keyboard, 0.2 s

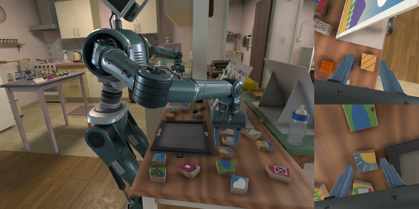R 234 357 587, 0 100 1, -98 0 21, 54. L 156 288 1477, -7 88 -47, -99 1 17, 51. Base. Camera 405, -2 32 95, 100 5 0

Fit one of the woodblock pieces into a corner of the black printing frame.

L> f37 w2
